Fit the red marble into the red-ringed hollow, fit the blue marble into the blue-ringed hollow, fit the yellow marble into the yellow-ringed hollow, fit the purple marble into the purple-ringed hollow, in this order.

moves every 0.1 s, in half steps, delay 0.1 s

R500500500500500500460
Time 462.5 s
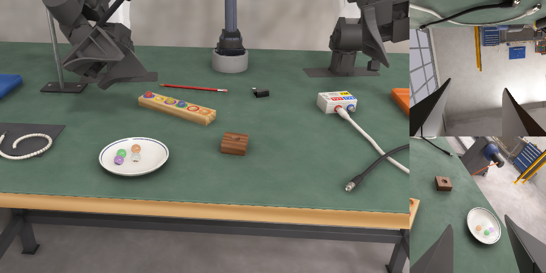C529 R467565429557541429452446431075 L600566439505524403596472498075

R505500505496496509460
R515498513489488523460
R528498522480476539500
R538500532473466553500
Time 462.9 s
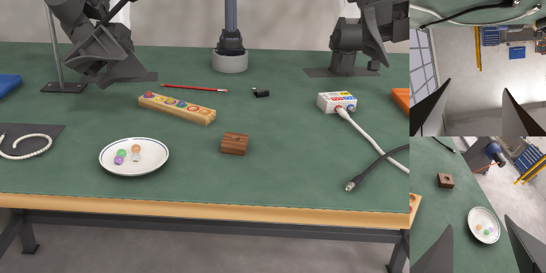C529 R469565431557544430464437431064 L600566439505524403596472498075

R543508541472460564462
R544514549472458572500
R543518554473454578500
R537520553475454580500
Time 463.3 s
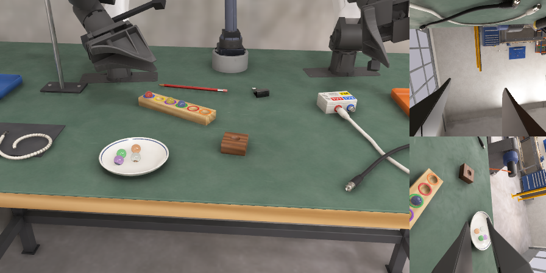C529 R478568440553556437515420441026 L600566439505524403596472498075

R525524554479454579500
R512528553483454578500
R498530552488454579500
R487534550494450579500
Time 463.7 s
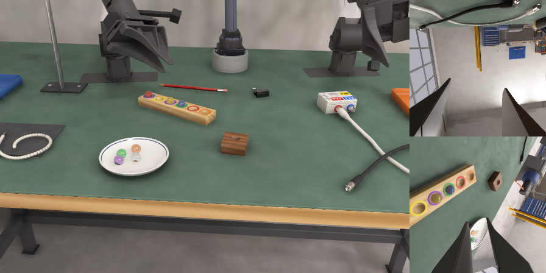C529 R481573449540571443562433460026 L600566439505524403596472498075

R474534547500448578500
R463532544507448572500
R460524538511452563500
R460518532512458553500
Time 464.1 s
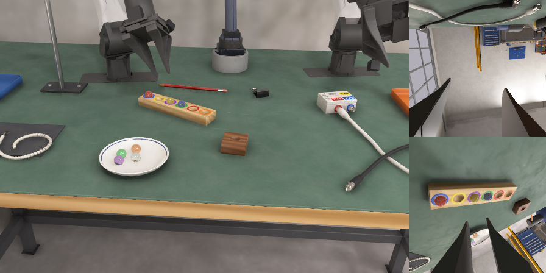C529 R476579458519587454595472487026 L600566439505524403596472498075

R466510522512466540500
R473506517511472530500
R484502510507480521500
R493500506
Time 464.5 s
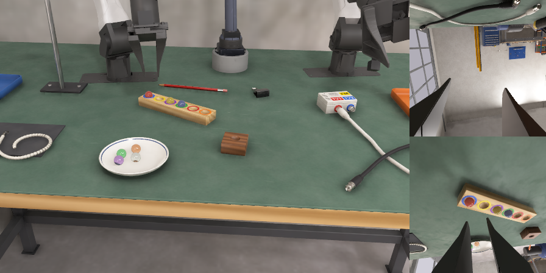C529 R469581462504593464600499508026 L600566439505524403596472498075

hold
hold
R500502498500502500500
R494526493504508501500
R491550490509514502500
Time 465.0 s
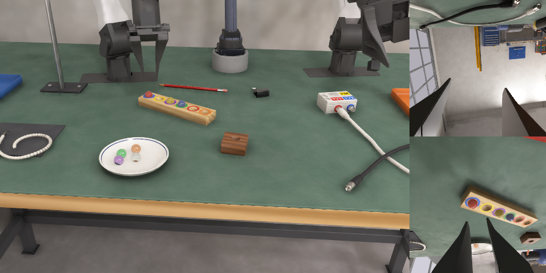C529 R469582462503593464600500509026 L600566439505524403596472498075

R488556493509514502500
R493542497
R498524500
R500516500
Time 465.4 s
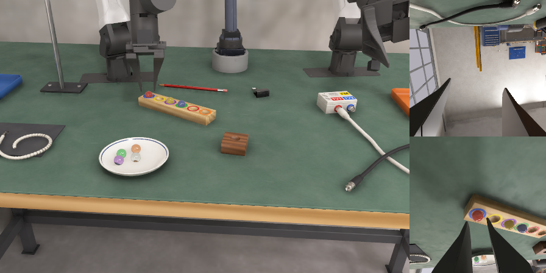C529 R468590461500595467600501502026 L600566439505524403596472498075

hold
hold
hold
R500502502502500500474
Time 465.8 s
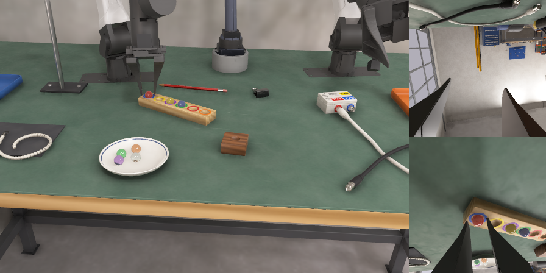C529 R468591461500594467600501502026 L600566439505524403596472498075

hold
hold
hold
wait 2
R504476499498496499500
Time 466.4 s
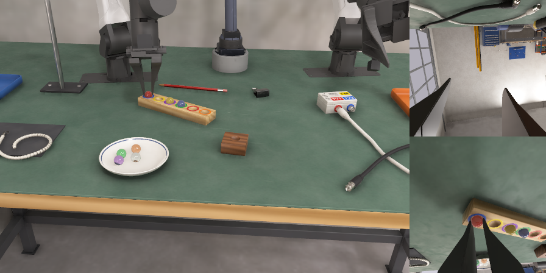C529 R468591461500595468600501502015 L600566439505524403596472498075

R511452493495492497500
R535444475489482496500
R562458459485472495500
R581478450482466494500
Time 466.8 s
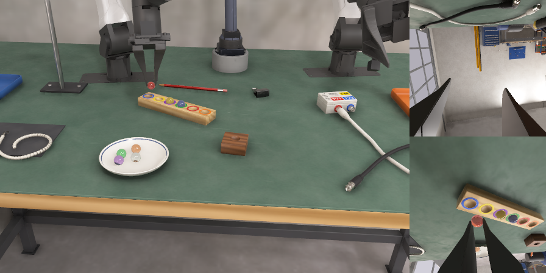C529 R472584458504593464600500510015 L600566439505524403596472498075

R588490447482464494500
R588500445480464494500
R580508446480466494500
R559520462485472495500
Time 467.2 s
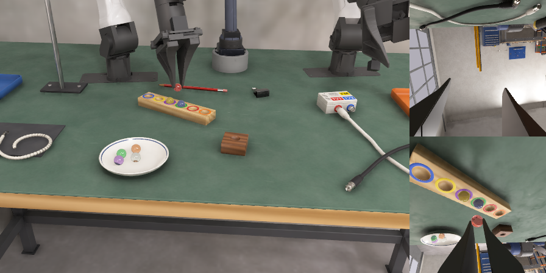C529 R489583448518588455594498534015 L600566439505524403596472498075

R536528477489478496500
R516524490
R506514499498494500500
hold
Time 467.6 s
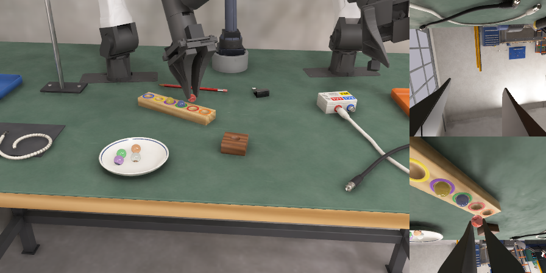C529 R493587445523585453591499542015 L600566439505524403596472498075

hold
R500518500501498498500
R500532500503496497500
R500534502
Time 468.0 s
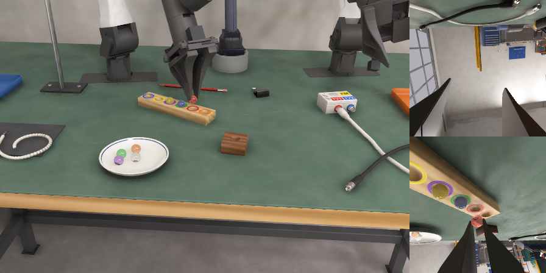C529 R493589445525585454590497544015 L600566439505524403596472498075

R500522500502498500511
hold
R498506500500500500500
hold
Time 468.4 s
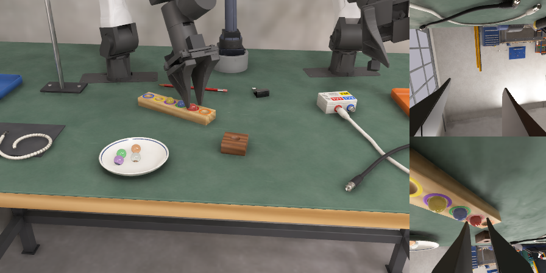C529 R494592445526585454590497544026 L600566439505524403596472498075

hold
hold
R500482500502498501500
R498464500505494503500
R487460507512488506500
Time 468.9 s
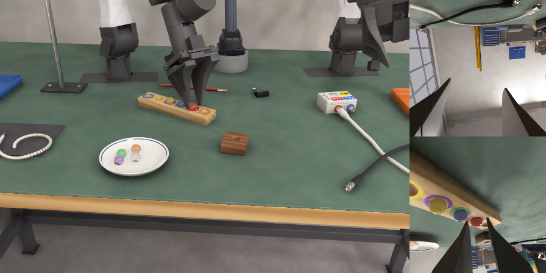C529 R493591445525586455589497545026 L600566439505524403596472498075

R475472514518482508500
R469492517521480511500
R475502514518482508500
R486506509512490506500
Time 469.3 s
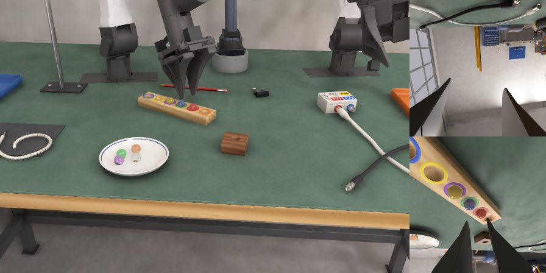C529 R489587447524591466585497552026 L600566439505524403596472498075

hold
R500500500
hold
R502502500
R499512502502500500500
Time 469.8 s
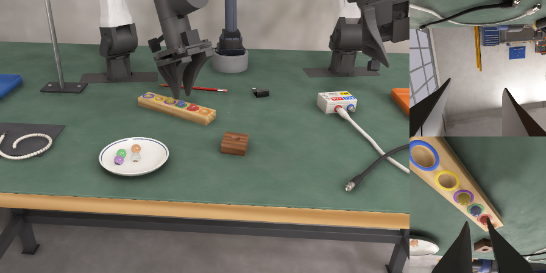C529 R488588449523593471583497556026 L600566439505524403596472498075

R495524503504502501500
R495528505
R497520505
R500510502
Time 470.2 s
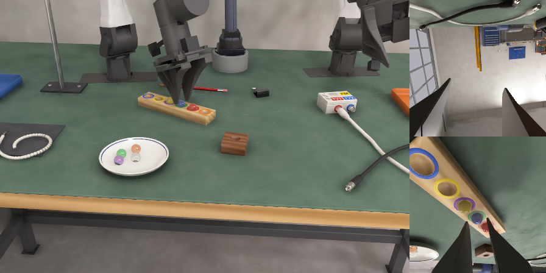C529 R487591449522594473583497555026 L600566439505524403596472498075

hold
R500504500502502500500
R499504502502502500474
hold
hold
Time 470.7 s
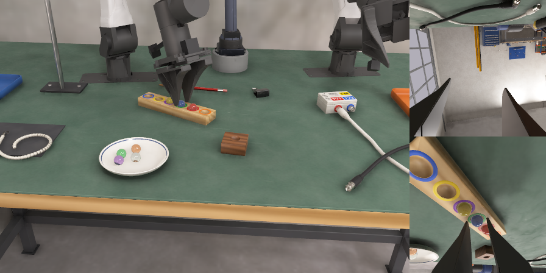C529 R487591449522594473584496555022 L600566439505524403596472498075

hold
R500502500
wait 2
R500480500500504500500
R498458500498508500500
R486448503498518500500
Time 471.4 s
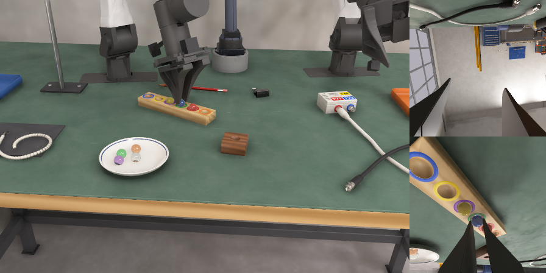C529 R487590450521594473584497554015 L600566439505524403596472498075

R474456512500530500500
R461476526502536501500
R452490532503538503500
R447498535503538503500
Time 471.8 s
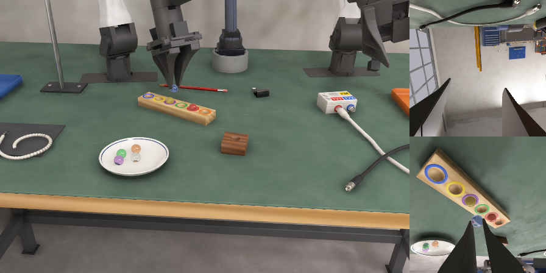C529 R481583453514594469594497535015 L600566439505524403596472498075

R445502537503538503500
R447504537503538503500
R449510535503538503500
R459518526503534503500
